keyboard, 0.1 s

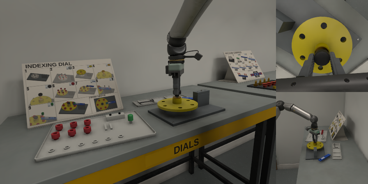R 163 152 661, 0 100 0, -40 0 -92, 34. Camera 260, -1 22 98, 100 6 0

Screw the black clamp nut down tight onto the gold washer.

> d1 z11
